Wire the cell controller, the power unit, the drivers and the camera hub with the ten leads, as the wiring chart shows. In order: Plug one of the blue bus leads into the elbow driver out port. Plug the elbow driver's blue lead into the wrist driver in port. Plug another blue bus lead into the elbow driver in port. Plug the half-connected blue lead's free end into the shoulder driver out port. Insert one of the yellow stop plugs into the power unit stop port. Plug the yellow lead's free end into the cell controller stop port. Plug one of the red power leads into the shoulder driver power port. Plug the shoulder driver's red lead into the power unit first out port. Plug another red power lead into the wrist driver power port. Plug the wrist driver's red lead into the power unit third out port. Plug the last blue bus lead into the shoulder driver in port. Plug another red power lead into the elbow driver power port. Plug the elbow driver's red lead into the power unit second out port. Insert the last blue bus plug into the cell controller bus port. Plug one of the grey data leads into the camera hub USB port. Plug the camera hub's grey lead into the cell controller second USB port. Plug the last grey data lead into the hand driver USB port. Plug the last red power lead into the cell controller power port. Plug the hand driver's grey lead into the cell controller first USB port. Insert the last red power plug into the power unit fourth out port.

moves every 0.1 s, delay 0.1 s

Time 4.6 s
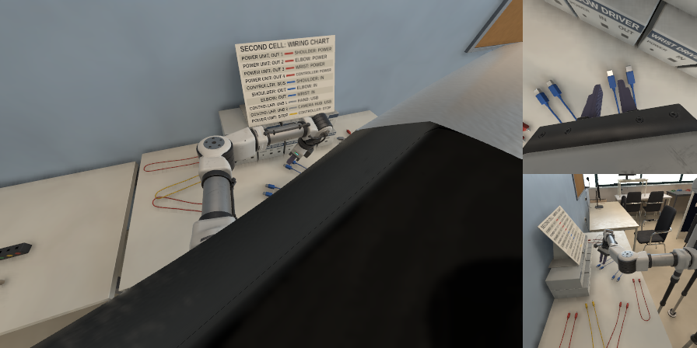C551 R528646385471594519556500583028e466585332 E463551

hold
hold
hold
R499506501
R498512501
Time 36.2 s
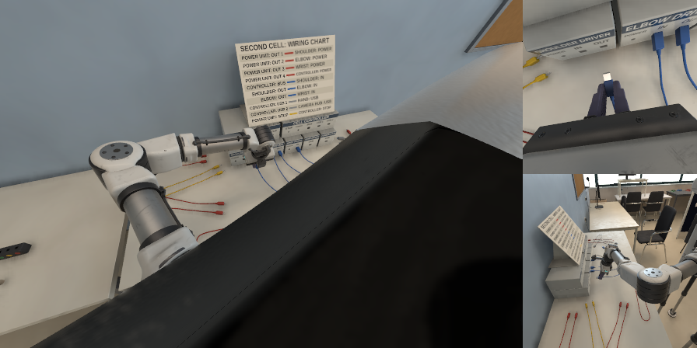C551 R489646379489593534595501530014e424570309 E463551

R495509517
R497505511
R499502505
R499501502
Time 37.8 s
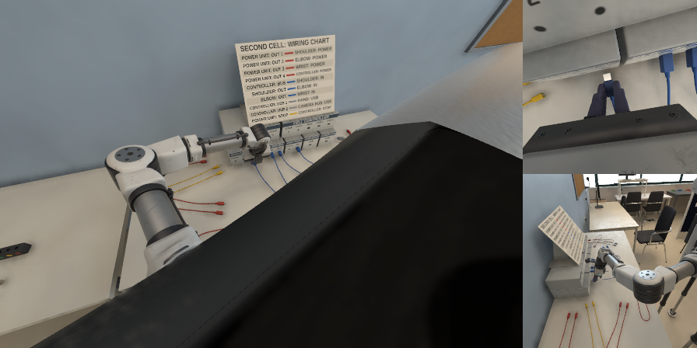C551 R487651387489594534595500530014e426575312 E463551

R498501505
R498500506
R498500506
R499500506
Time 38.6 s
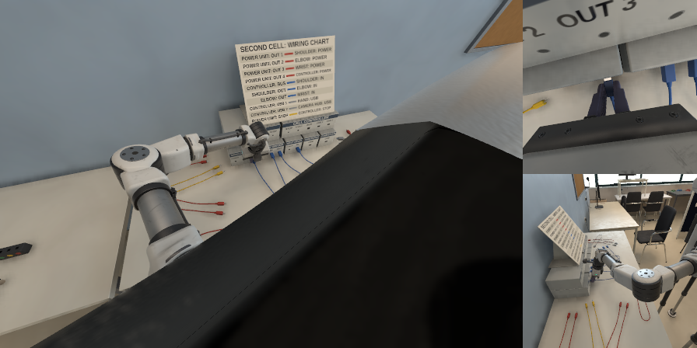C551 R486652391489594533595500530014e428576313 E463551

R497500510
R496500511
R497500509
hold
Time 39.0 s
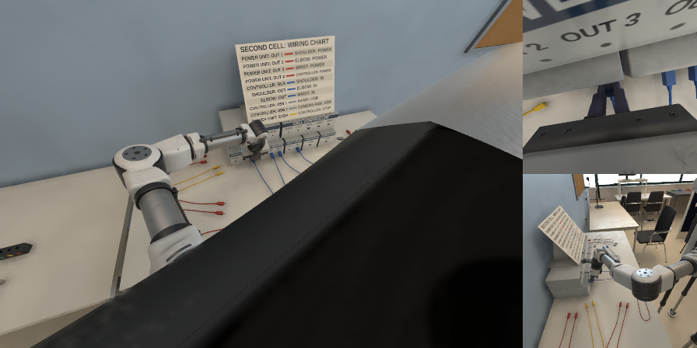C551 R485652393490594532595501530014e428576314 E463551

hold
R499500504
R500500500
R500500499
hold
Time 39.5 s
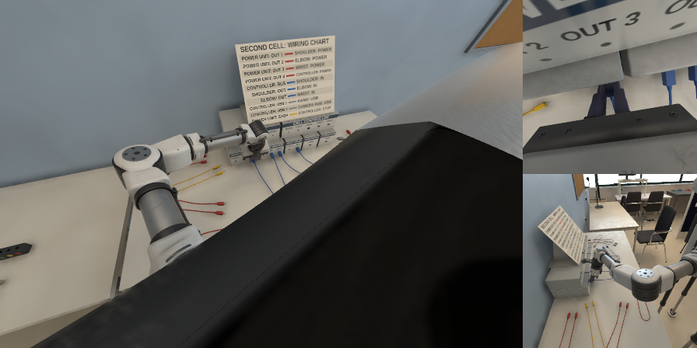C551 R486652392489594533595500530014e428576313 E463551

hold
R500500499500500500511
hold
hold
hold
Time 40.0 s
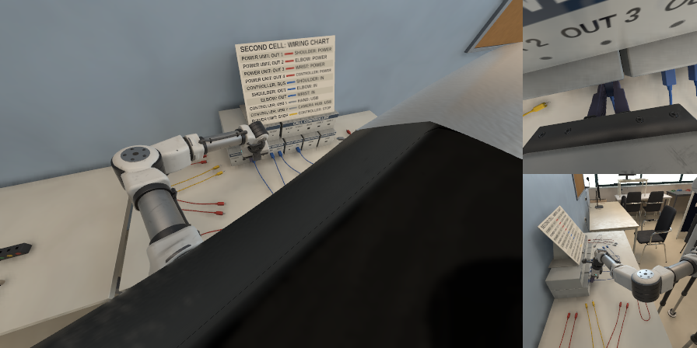C551 R486652392489594534596500530014e428577313 E463551

hold
hold
R501499499
R502496495
R504490489500502500500e497490497
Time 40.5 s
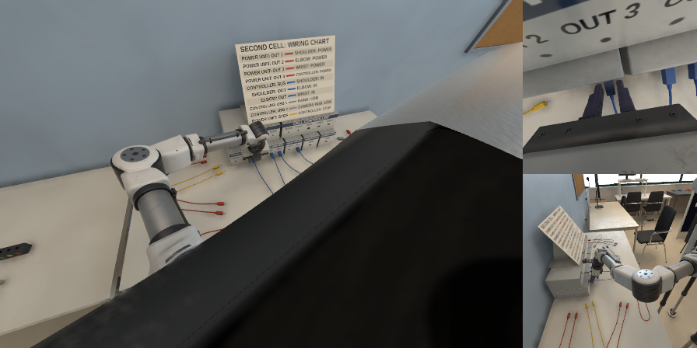C551 R486651391489594534596500530025e427576313 E463551

R505484482500505500500e493485493
R504480476500511500500
R501478472500520500500
R490481476499529500500
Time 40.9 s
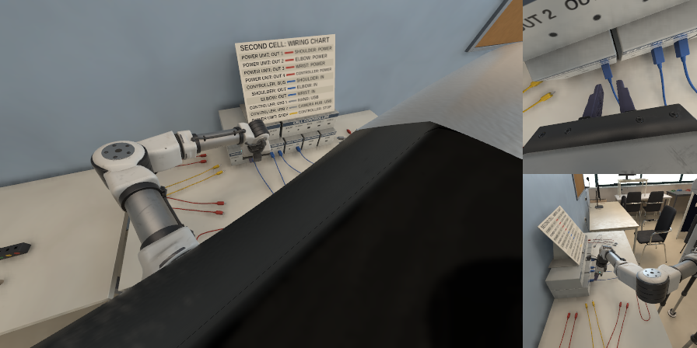C551 R487643382495593535599500514025e422569307 E463551

R472487486499536500500e468491462
R456493498499538500500
R446498507500538500500
R442501511500537500500
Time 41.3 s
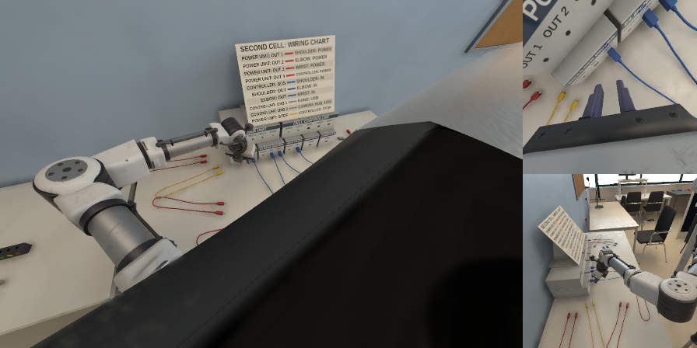C551 R475640379510594533595501469025e412568295 E463551

R440502513500536500500
R441503512500535500500
R450508510500530500500e499519499
R461513507500524501500e502515503
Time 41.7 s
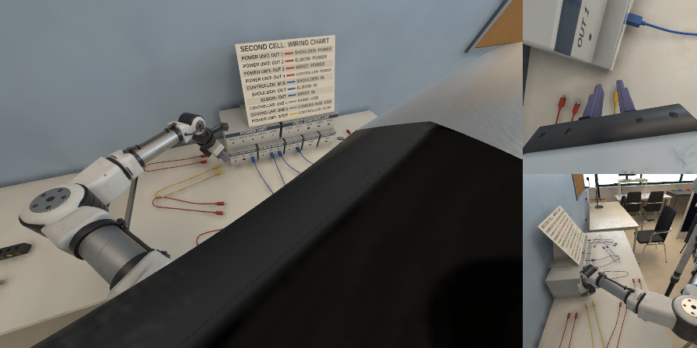C551 R451641384526594524568500427025e406576286 E463551

R477514505500515501500e503509505
R489513502500507501500
R496508501500503501500
R499504500
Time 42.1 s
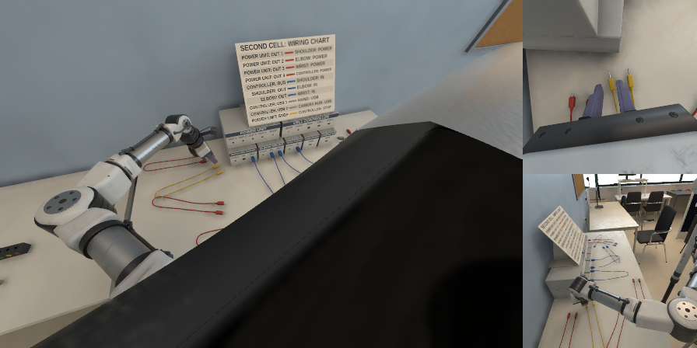C551 R442645385529594518554500416025e407581287 E463551

R500502500
hold
hold
hold
R501506500
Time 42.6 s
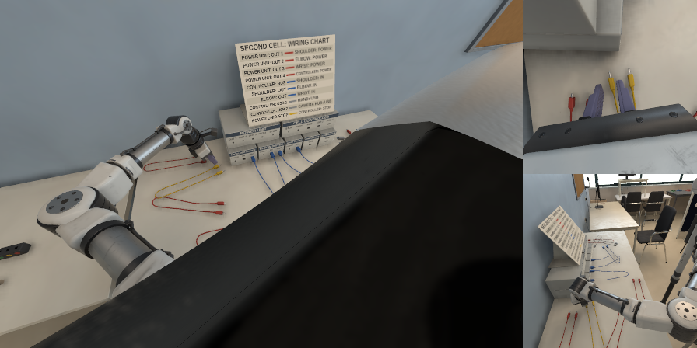C551 R442646385529594518553500415025e407581287 E463551

R501513500
R501519500
R501520500
R501519500
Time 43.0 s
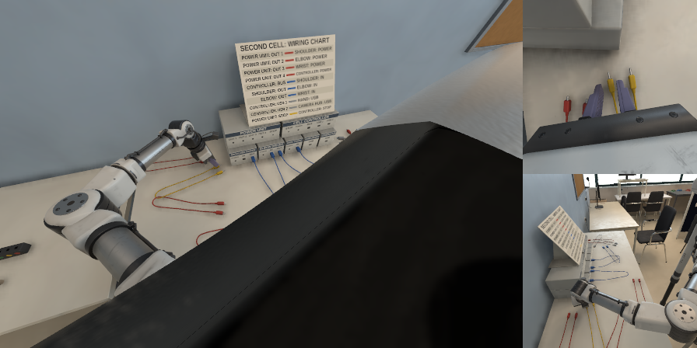C551 R442652385529594518553500415025e407584288 E463551

R500515500
R500510500
R500505499
hold
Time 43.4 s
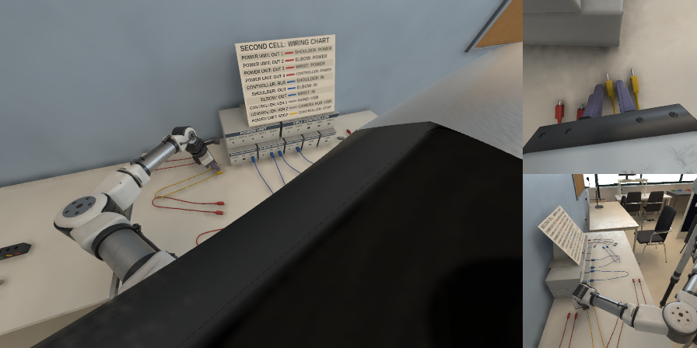C551 R443657385529594518553500415025e408588288 E463551

hold
R500500500
R500500500500500500475
hold
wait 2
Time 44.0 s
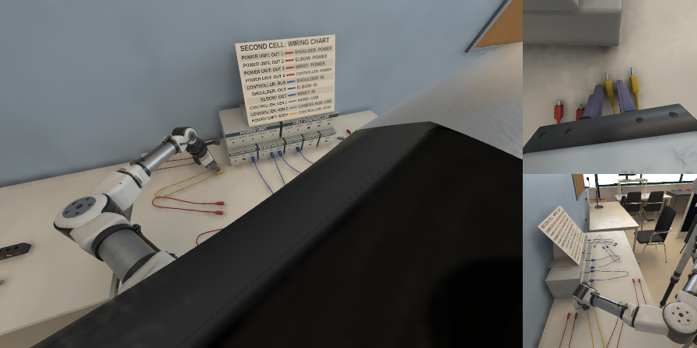C551 R443658385529594518553500415021e408588288 E463551

hold
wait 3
R499496500e500496501
R499490500500499500500e499492500
R498477500500496500500e496484495
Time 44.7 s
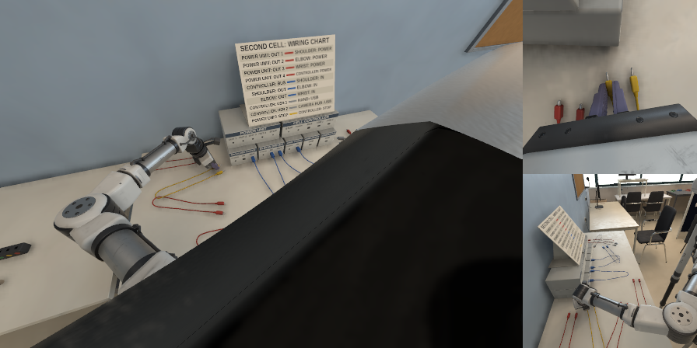C551 R443657385529594518553500415011e408588288 E463551

R499465499500491499500e494480492
R500453499500484499500e493471490
R506449499500479500500
R520455501500476500500
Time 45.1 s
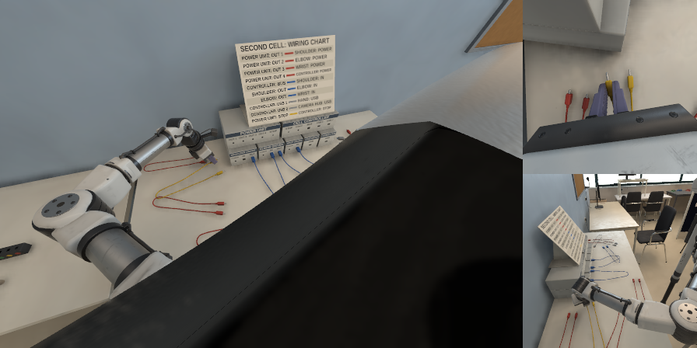C551 R442644385527594522564500423011e406579285 E463551

R536466502500474499500
R552479504500473499500e511470515
R563487505500473500500e519470526
R569492505500473500500e527473535
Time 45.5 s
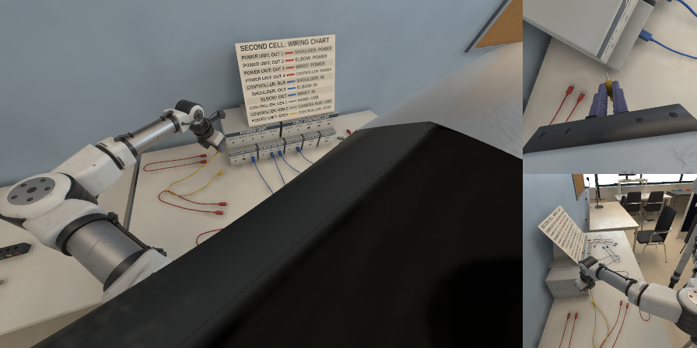C551 R455629386517594530587500451011e407567287 E463551

R571493505501473499500e533478539
R570493504501473499500e540480542
R570493504500473499500
R569494505500473500500
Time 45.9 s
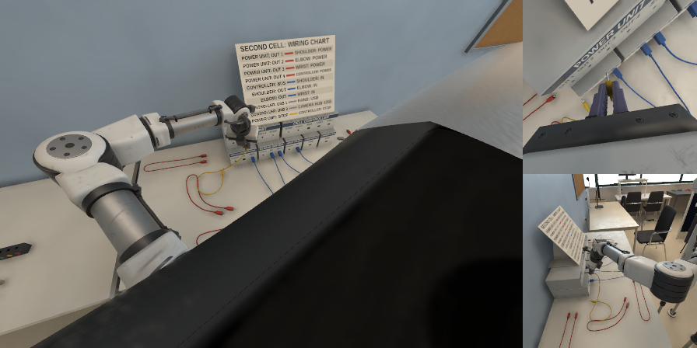C551 R484627388505593535599500487011e420557303 E463551

R564496507500474500500e556493541
R550499511501480500500e551497533
R533503516501486500500e540503524
R515508520500491499500e524509515
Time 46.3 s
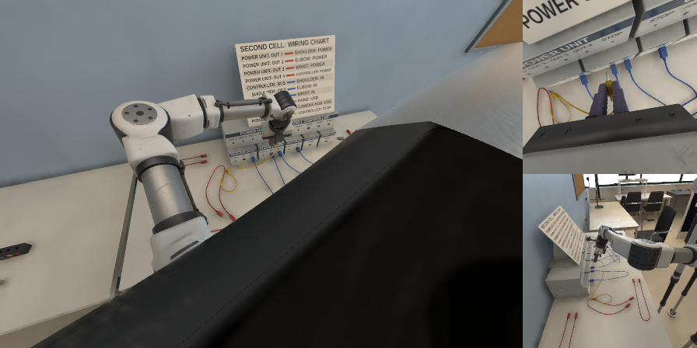C551 R509625391492593535598501521011e442554320 E463551

R503509521
R497507517
R497505511501500500500
R498502506
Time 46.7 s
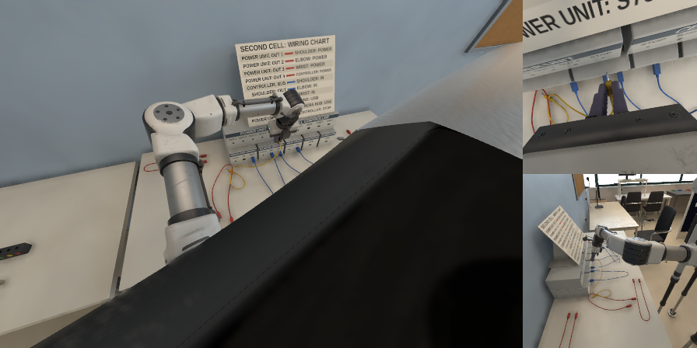C551 R513628399490594534596500529011e450558325 E463551

hold
hold
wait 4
R499500501
R498502503
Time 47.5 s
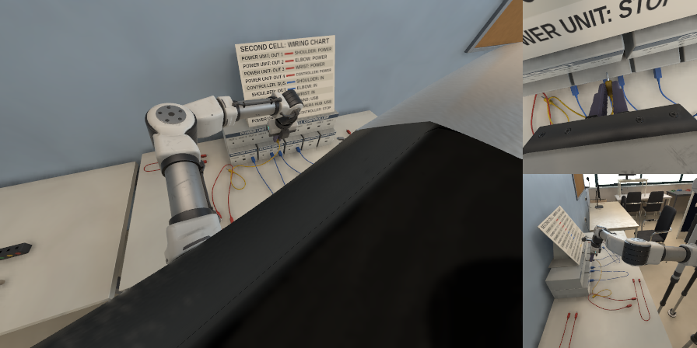C551 R512629400490593535596500529011e450558325 E463551

R498503505
R498503505499499501500
R498503504
R498503504
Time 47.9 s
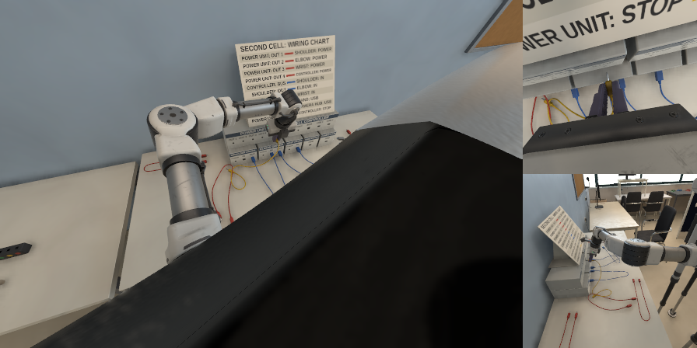C551 R511630402489593534595500530011e450559325 E463551

R498502505
R498501505
R498500505
R499500506
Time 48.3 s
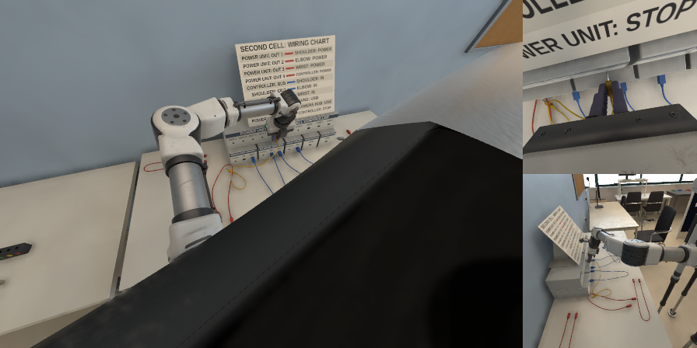C551 R510631404488593534595501530011e451560326 E463551

R499500506
R497499507
R497499507
R497499508e503498501
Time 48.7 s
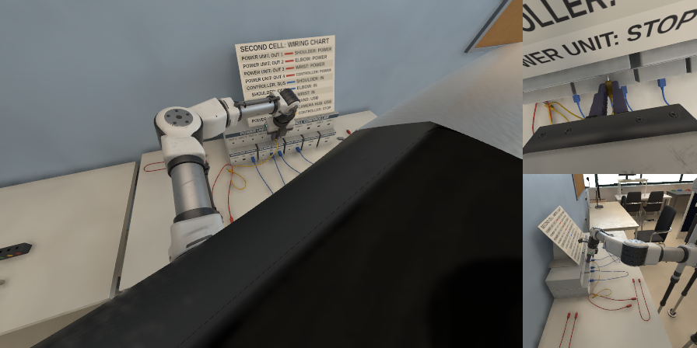C551 R510631406489594533595501530011e452561326 E463551

R497499508
R497499509
R496499511
R496499511
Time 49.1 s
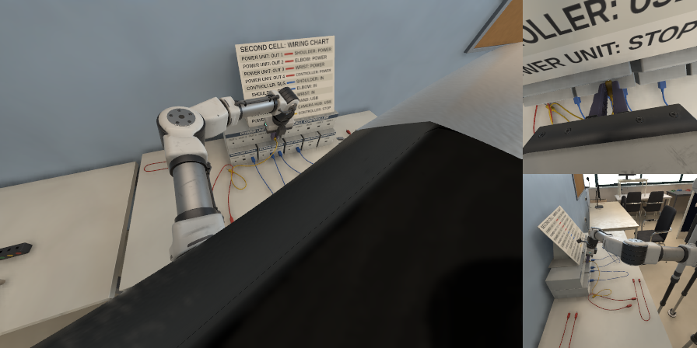C551 R510631408489594532595501530011e453561327 E463551

hold
hold
R498500504
R499500500
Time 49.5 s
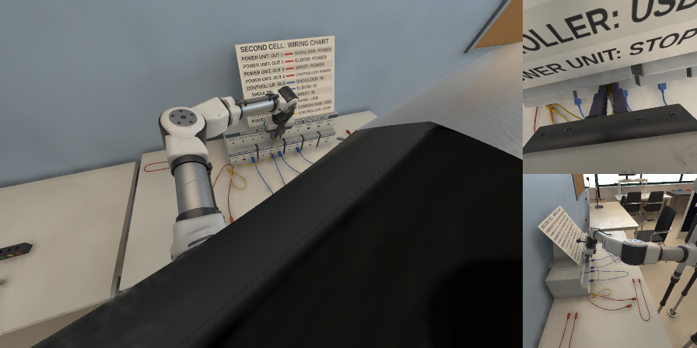C551 R509631408489594531595501530011e454562327 E463551

R500499499
hold
hold
R499499499501500500511
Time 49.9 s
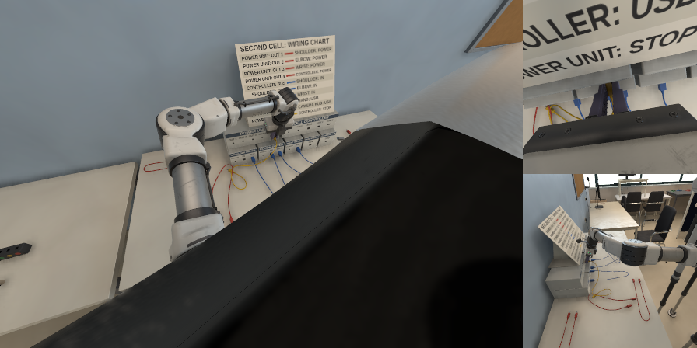C551 R509631408489594533595501530011e453561326 E463551

hold
hold
hold
R500499499
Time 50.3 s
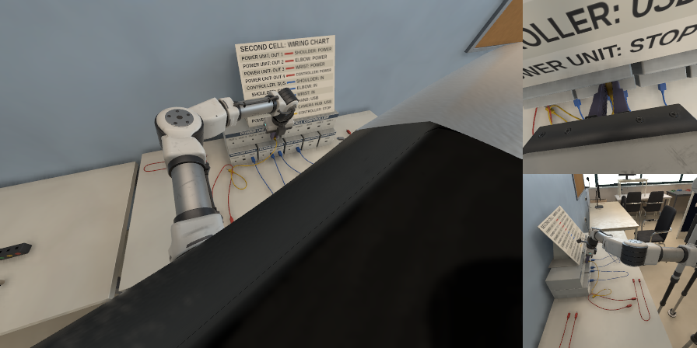C551 R509631408489593534595500530019e452561326 E463551

hold
hold
R501498498
R502495494
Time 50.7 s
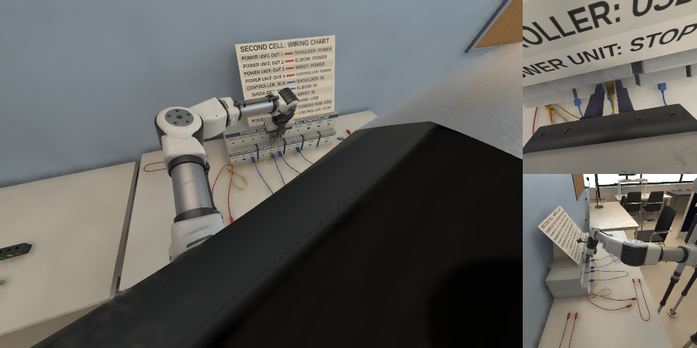C551 R509631408489593534595500530022e452561326 E463551

R504490486499498500500
R506486478499497500500e496485495
R503487471498493499500e493484493
R497493465496487498500e490487492
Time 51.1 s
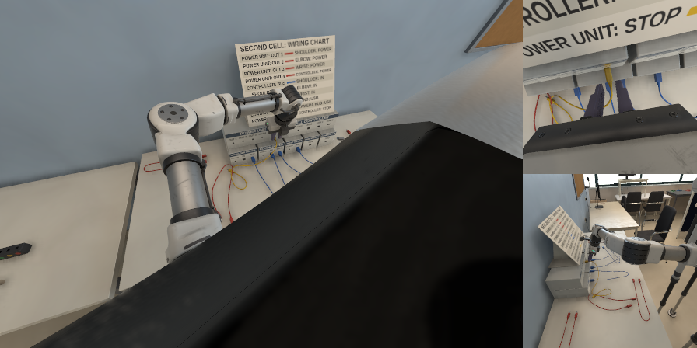C551 R511626401488593533594501533022e451558325 E463551

R483503464494482497500e482494490
R467511467494480497500e473499486
R451519472494478496500e464505481
R442523475494477496500e461507477
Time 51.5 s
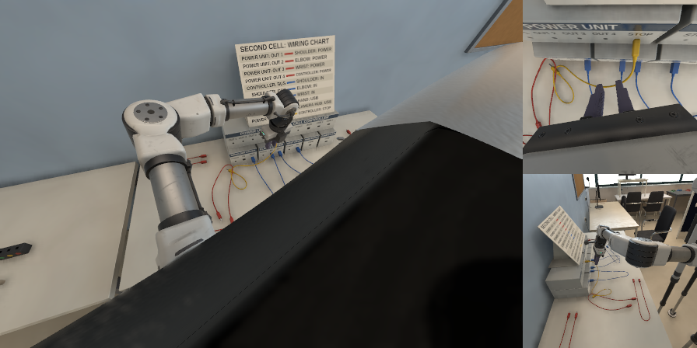C551 R502628387484596523583500556022e443554320 E463551

R439525477494477495500e460510474
R440526478494478495500e461512472
R449526481496482495500e468512475
R461525486497486497500
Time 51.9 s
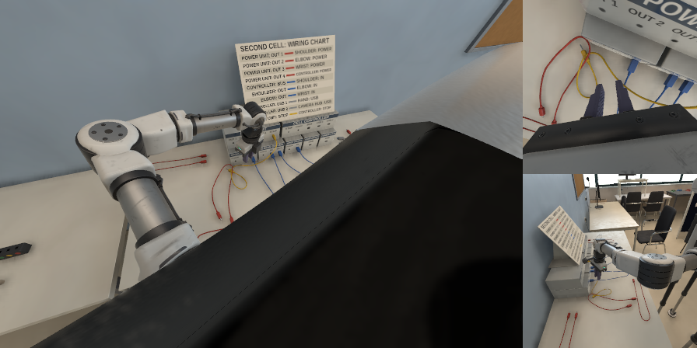C551 R478638377486598511561500579022e427558310 E463551

R477522491498492498500
R488518496499496499500
R496511499
R499506500
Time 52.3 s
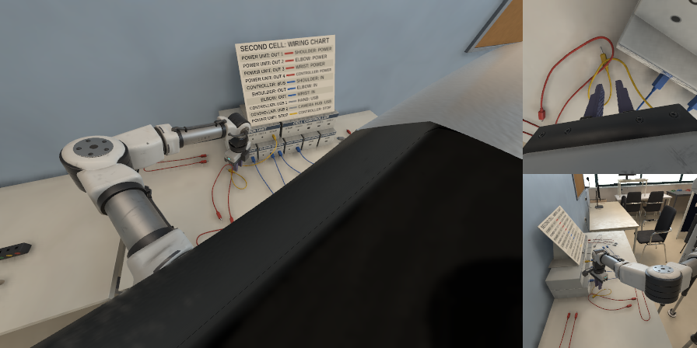C551 R469646374488599507553500585022e420563304 E463551

R500502500
hold
hold
R500504500
R500510500
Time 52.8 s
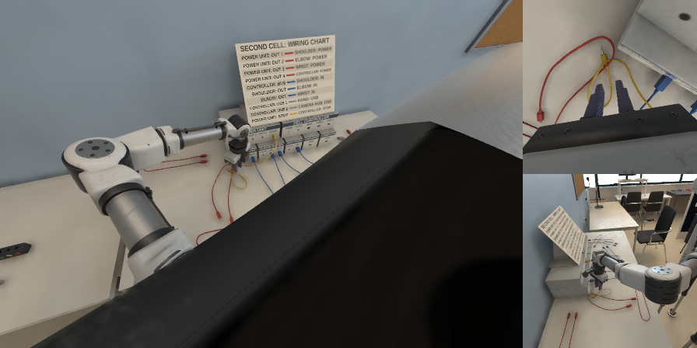C551 R469647374488599507553500585022e420564304 E463551

R500516500
R500519499
R500518499e501506502
R500514500
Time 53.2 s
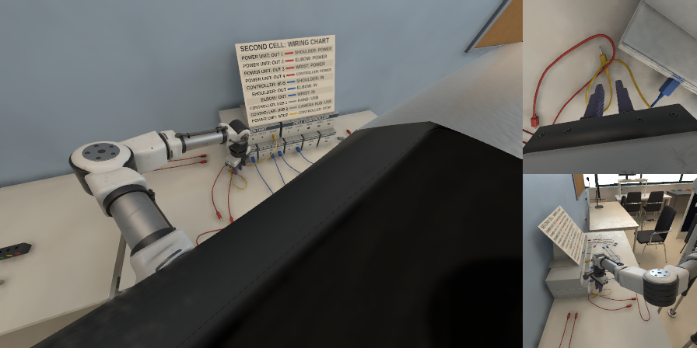C551 R469653373488599507553500585022e420567305 E463551

R500508500
R500505500
hold
hold
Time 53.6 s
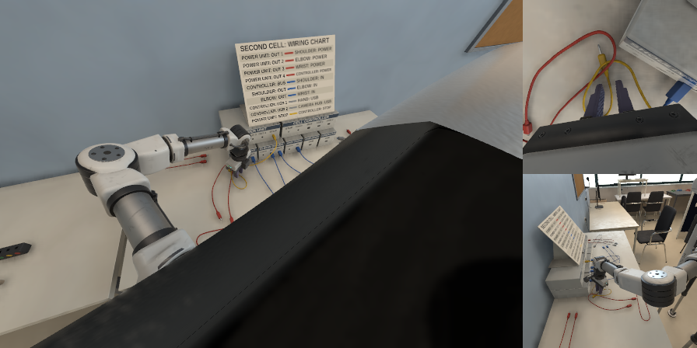C551 R469657373488599507553500585022e421569306 E463551

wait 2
R500501500
R500502500
R500503500
R500503500
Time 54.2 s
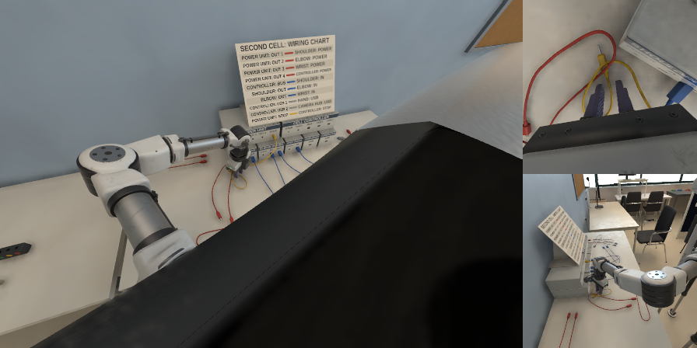C551 R469658374488599507553500585022e421569306 E463551

hold
R500502500
R500502500
R500500500
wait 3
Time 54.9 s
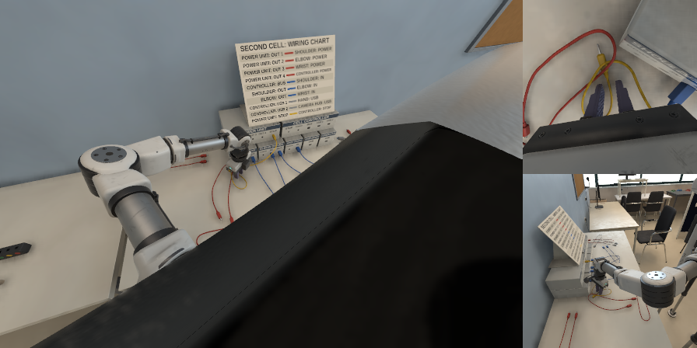C551 R469659373488599507553500585022e421570306 E463551

hold
hold
R500500500500500500478
hold
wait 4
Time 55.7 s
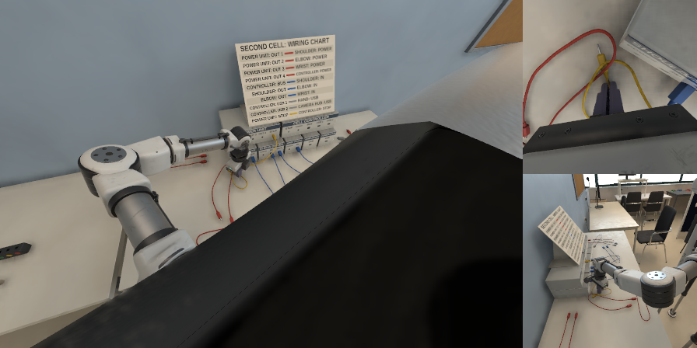C551 R469659373488599507553500585002e421570306 E463551

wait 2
R502499498
R506498496500502500500
R512496493500504500500
R516495489500506500500
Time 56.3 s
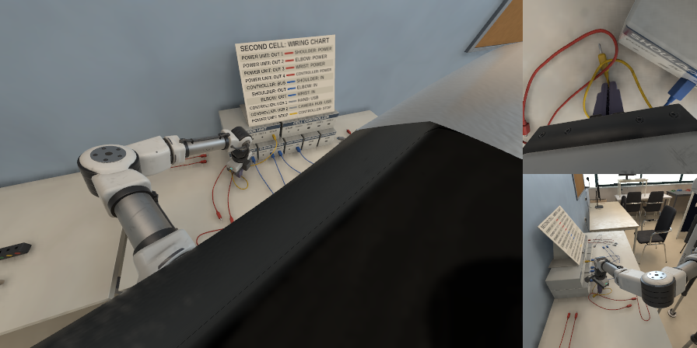C551 R471658372488599508554500584002e421570306 E463551

R519494485500510500500
R520495482500514500500e500493499
R519498481500516500500e500494499
R516501482499517500500e498498498
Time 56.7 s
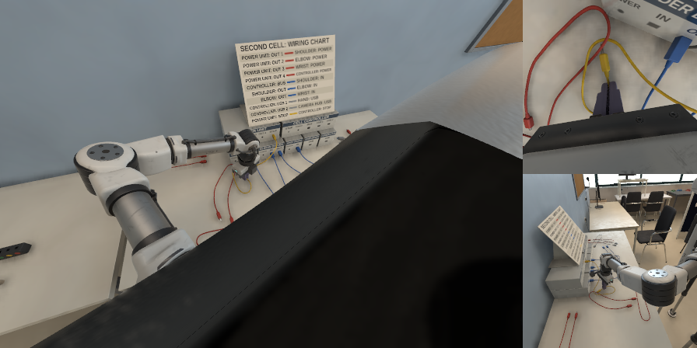C551 R479656366489599510567500574002e421568306 E463551

R511503486499514500500e498500498
R507504491500510500500e499500499
R503504495500505500500e499500499
R501502498
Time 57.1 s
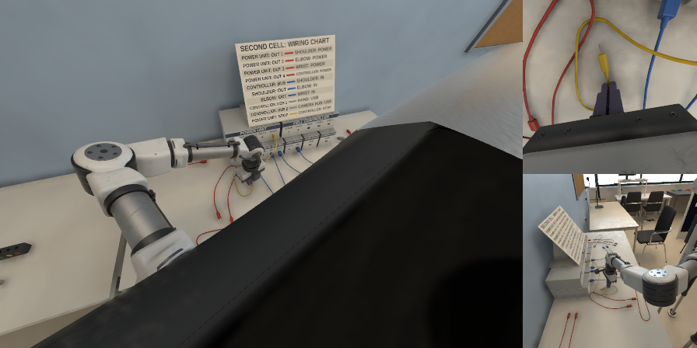C551 R483657361491599511579500561002e420567305 E463551

hold
hold
R500500500500500500526
hold
hold
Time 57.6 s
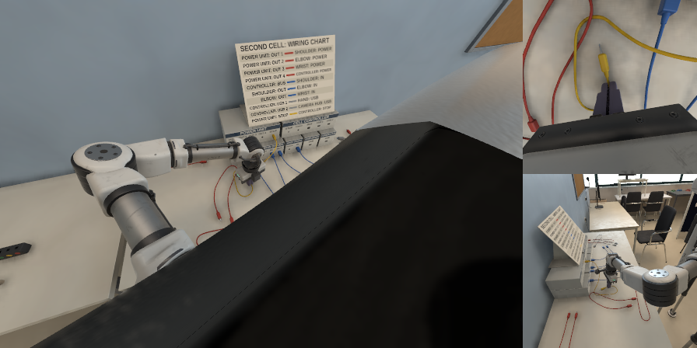C551 R483657361491599511579500561002e420567305 E463551

hold
hold
hold
hold
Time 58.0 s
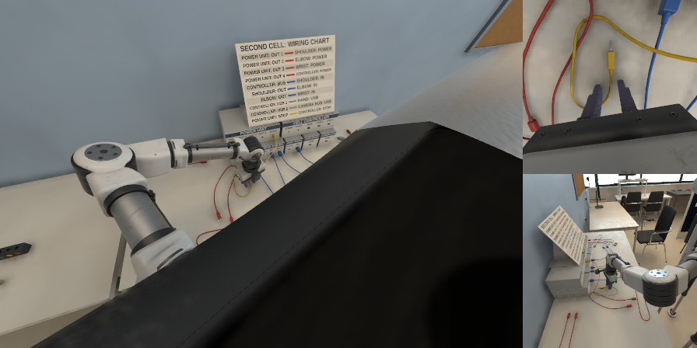C551 R483657361491599511579500561028e420567305 E463551

R500496500
R501490500
R501481500
R500476500
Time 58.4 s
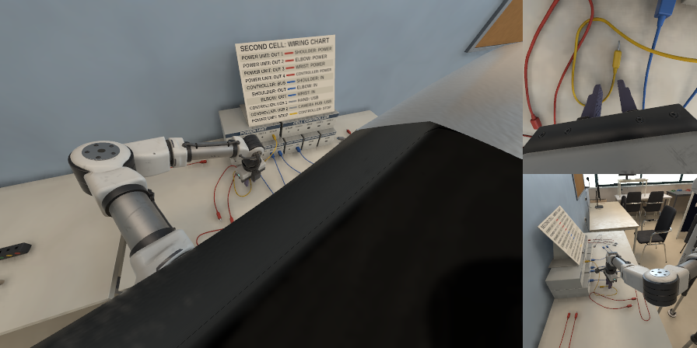C551 R483655361491599511579500561028e420566305 E463551

R499475501e498486495
R500479500e498486495
R500487500e499491497
R500494500e500496499
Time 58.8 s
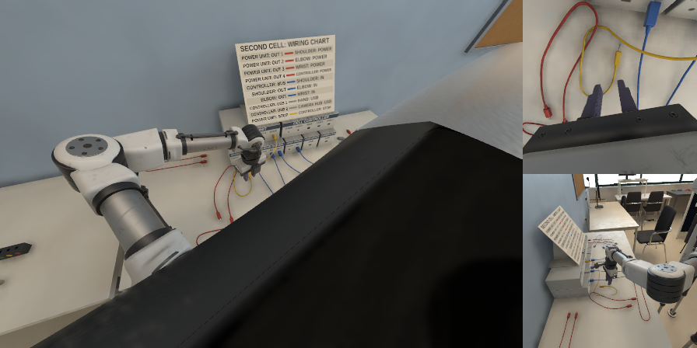C551 R483645361491599511579500561028e419560303 E463551

Re500499500
hold
hold
R500500500
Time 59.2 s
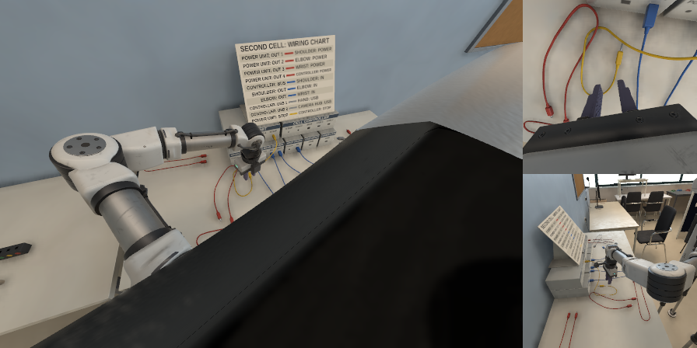C551 R483645361491599511579500561028e419560303 E463551

hold
hold
R500501505502504501497
R499502511504509502500
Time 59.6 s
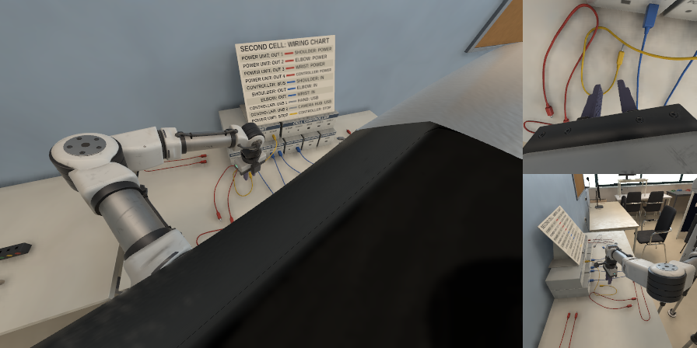C551 R483645361491599511580500561028e419560303 E463551

R498503519507517504500
R498504524510522505500e503497502
R498504525511522505500
R498503521509519504500
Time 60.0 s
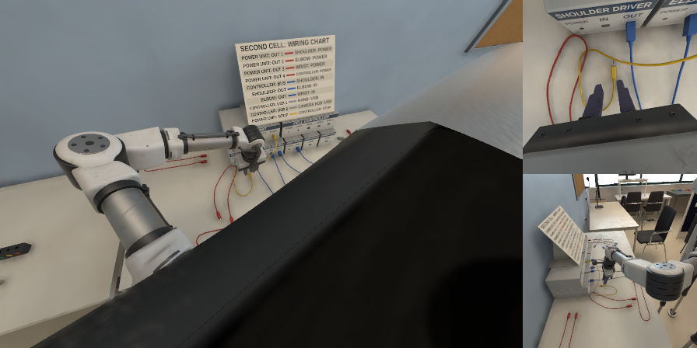C551 R482646369490596524592500539025e420560304 E463551

R499502513506512502500
R499501507503506501500
R500500502502502500500
R500500501
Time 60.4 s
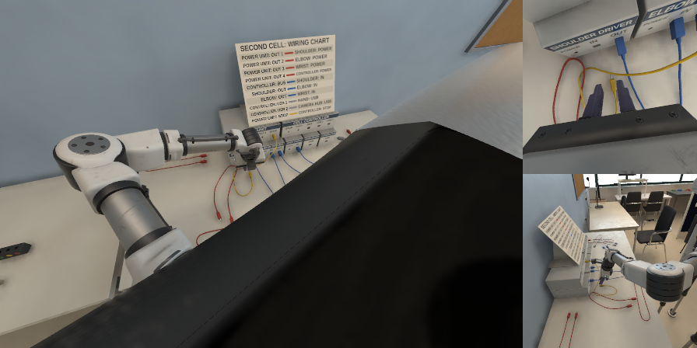C551 R482647374492594533597500524025e420561304 E463551

hold
hold
R501506500499501500500
R502512500
R502518500500501500500
